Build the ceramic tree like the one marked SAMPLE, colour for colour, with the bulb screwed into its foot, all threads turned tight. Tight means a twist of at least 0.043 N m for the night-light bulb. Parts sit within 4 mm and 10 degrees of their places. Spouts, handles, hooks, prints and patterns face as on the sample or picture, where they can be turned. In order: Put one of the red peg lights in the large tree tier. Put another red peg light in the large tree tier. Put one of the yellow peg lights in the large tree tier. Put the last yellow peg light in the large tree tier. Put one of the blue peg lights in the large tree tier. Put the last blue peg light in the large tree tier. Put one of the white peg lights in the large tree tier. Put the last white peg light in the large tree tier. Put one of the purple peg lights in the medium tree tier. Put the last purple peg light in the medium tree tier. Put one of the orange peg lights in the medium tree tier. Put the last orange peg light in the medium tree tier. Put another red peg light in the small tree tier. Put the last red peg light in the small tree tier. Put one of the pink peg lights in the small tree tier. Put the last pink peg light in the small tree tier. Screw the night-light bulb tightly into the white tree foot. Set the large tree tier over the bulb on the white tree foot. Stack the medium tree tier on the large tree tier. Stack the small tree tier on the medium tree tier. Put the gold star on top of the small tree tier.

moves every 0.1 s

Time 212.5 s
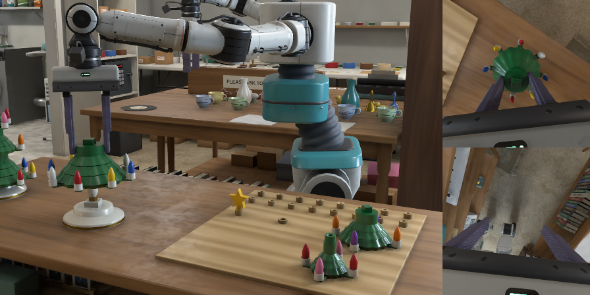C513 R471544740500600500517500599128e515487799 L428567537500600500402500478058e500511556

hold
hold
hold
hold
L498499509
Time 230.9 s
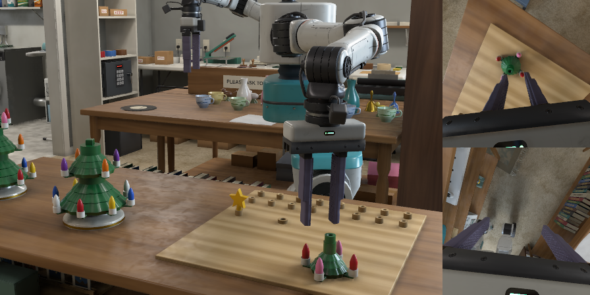C513 R471544740500600500517500599128e516487799 L540586482499600500402499480040e571509551

L517507489
L507503495
hold
L500500500500500500500
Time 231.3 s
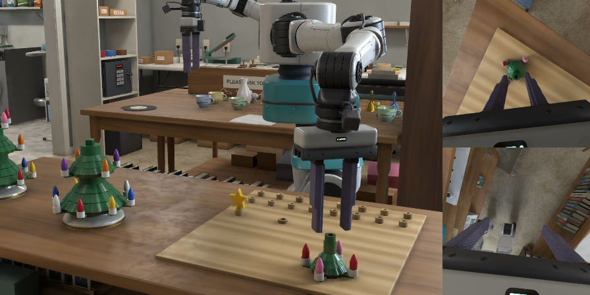C513 R471544740500600500517500599128e516487799 L543587480500600500402500479040e569510550

hold
hold
L499509501
L499518501
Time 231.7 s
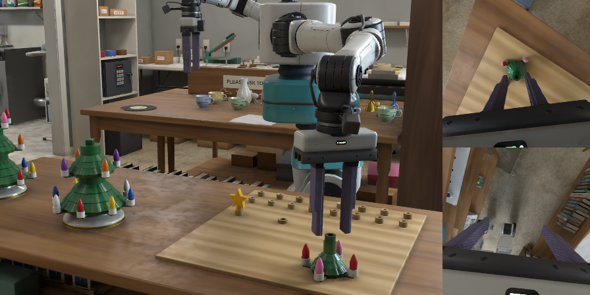C513 R471544740500600500517500599128e515487799 L543590481500600500402500479040e569510550

L498522500
L499520500
L500513500
L500506500
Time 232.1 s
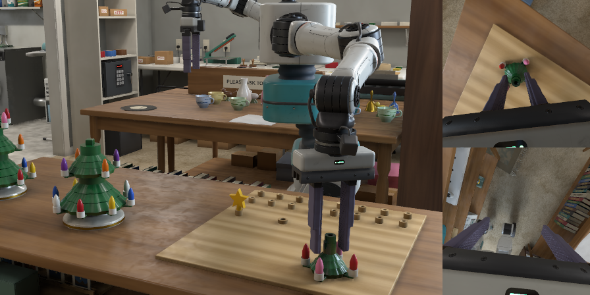C513 R471544740500600500517500599128e515487799 L543597481500600500402500479040e568514550

hold
hold
L500500500500500500476
hold
hold
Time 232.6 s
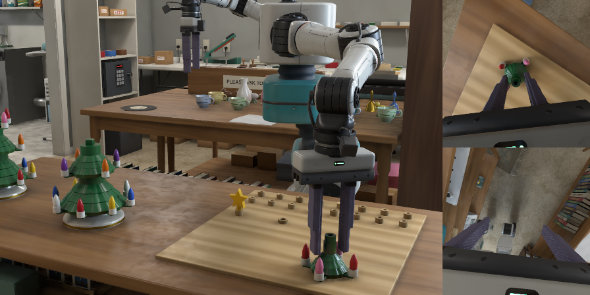C513 R471544740500600500517500599128e515487799 L542597481500600500402500479040e568514550

hold
hold
hold
L500498500
L499491500500500500493e502499501
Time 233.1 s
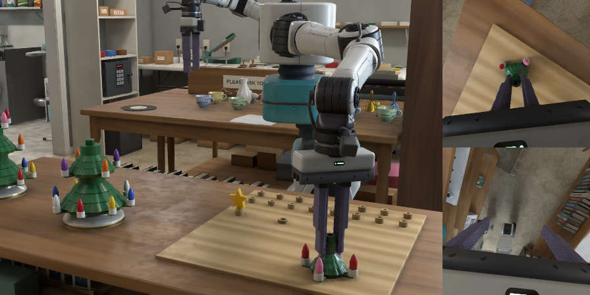C513 R471544740500600500517500599128e515487799 L542597481500600500402500479021e568514550

L496483503500499500500
L484479510500498500500
L470477518500496500500
L461477523500495500500
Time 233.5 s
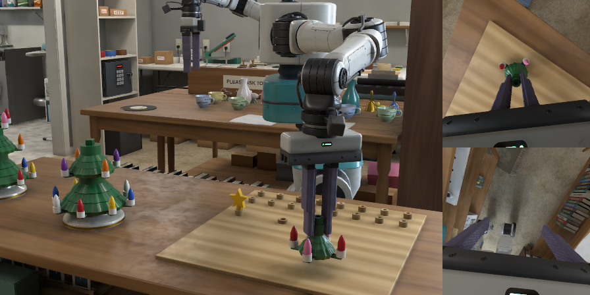C513 R471544740500600500517500599128e515487799 L535589485500600499403500476021e571510550

L458478525501495500504e498489500
L458479525501496500500e494493498
L457480525501495501500e492495497
L457481526500495501500e490495496
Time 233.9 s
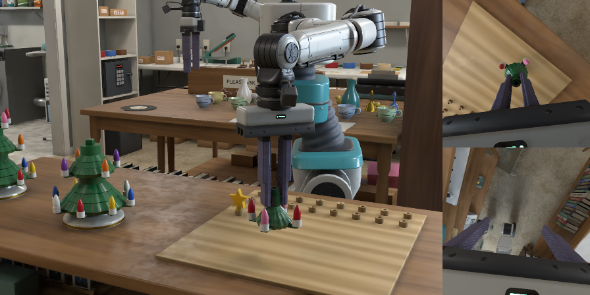C513 R471543740500600500517500599128e515487799 L517579496500600500405500469021e569506550

L457481526500495500500e487495496
L457481526500495500500e482496494
L457482526501495500500e480499494
L457482526501495501500
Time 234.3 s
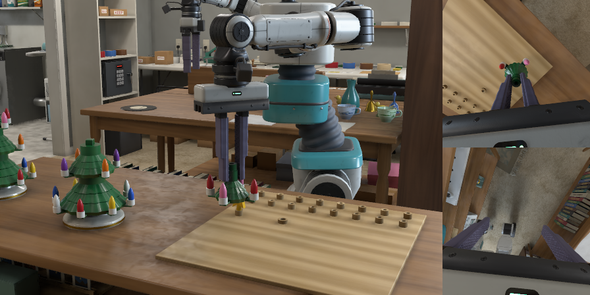C513 R471544740500600500517500599128e515487799 L498571507501600500408500462021e561504548

L456482525500495501500
L456483526500495500500
L456483526500495500500
L456483526500495500500
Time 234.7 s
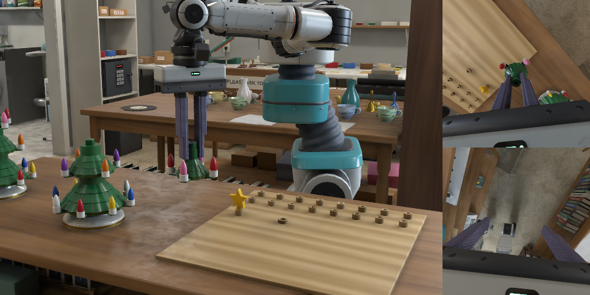C513 R471544740500600500517500599128e515487799 L479563518500600500411500455021e549504545

L457483526500495500500
L457484526500495501500
L456484526500495501500
L456485526500495500500
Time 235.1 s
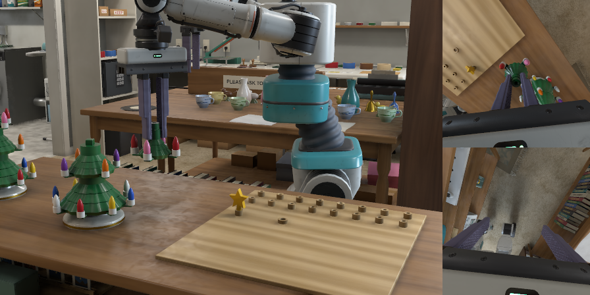C513 R471544740500600500517500599128e515487799 L460556530500600500415500448021e532507545

L455485526500495500500
L455486526500495501500
L455487526500495501500
Re500501500 L455488527500495500500e453499521
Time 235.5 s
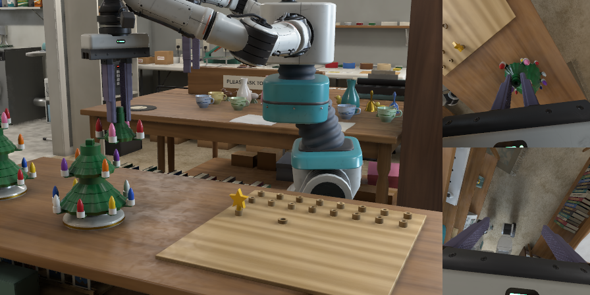C513 R471544740500600500517500599128e515487799 L441550541500600500419500441021e509511551

L457491526500495500500
L466496520499496501500
L477503513499497501500
L489503506
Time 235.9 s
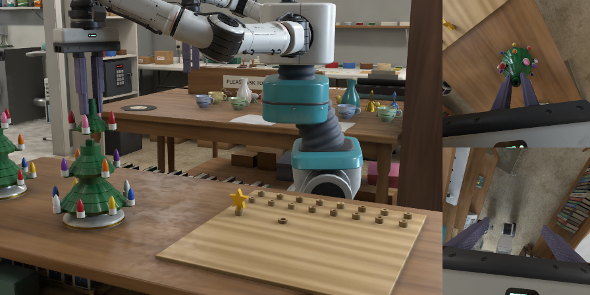C513 R471544740500600500517500599128e515487799 L426549550500600500423500436021e495510559

L497501502
hold
hold
L500505499
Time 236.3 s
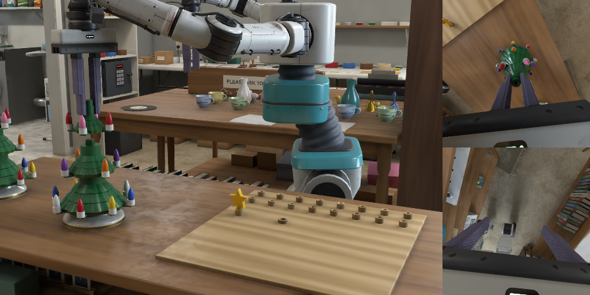C513 R471544740500600500517500599128e515487799 L425549551500600500423500436021e494510560

L500511499500501500500
L500513499
L500511500
L500510500
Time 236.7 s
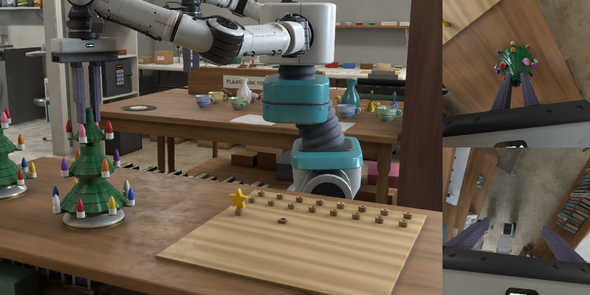C513 R471544740500600500517500599128e515487799 L425554551500600500423500437021e495512559

L500509500
L500505500
hold
hold
L500501500500500500519
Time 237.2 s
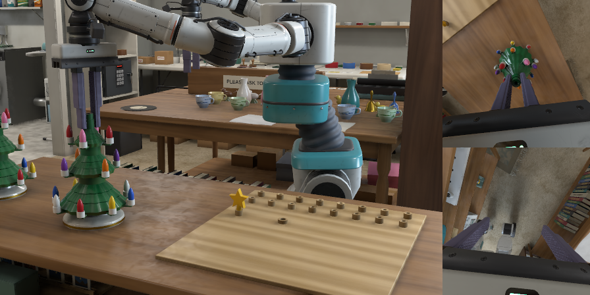C513 R471544740500600500517500599128e515487799 L425556551500600500423500437021e496512558

hold
hold
hold
hold
hold
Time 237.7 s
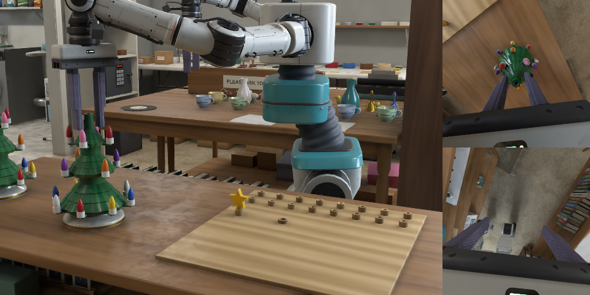C513 R471544740500600500517500599128e515487799 L425556551500600500423500437040e496512558

L500494500
L500485500
L502475500500501500524
L507468501500503500500
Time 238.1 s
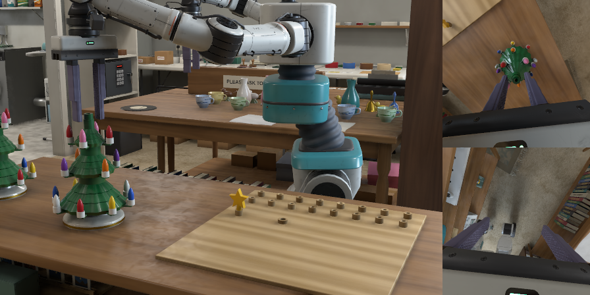C513 R471544740500600500517500599128e515487799 L425550551500600500422500437040e495510559

L517474501500507500500e511488493
L530490500500513500500e531493481
L541505500500516499500e542502476
L544514501501518499500
